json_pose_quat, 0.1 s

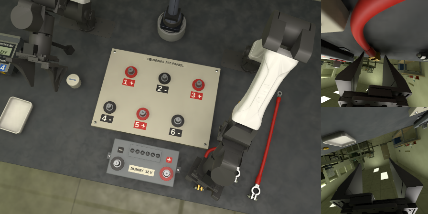R 353 -298 943, 91 7 -41, -3 99 10, 75. L 490 222 833, 63 -22 -74, 34 94 0, 54. Camera 548 102 1726, -27 -7 -96, -26 96 1
{"right": {"position": [0.353, -0.298, 0.943], "rotation": [0.543, 0.013, 0.838, 0.049], "gripper": 0.075}, "left": {"position": [0.490, 0.222, 0.833], "rotation": [0.354, 0.159, 0.919, -0.060], "gripper": 0.054}}

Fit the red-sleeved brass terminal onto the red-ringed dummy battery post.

{"left": {"position": [0.494, 0.221, 0.834], "rotation": [0.362, 0.160, 0.917, -0.061]}}
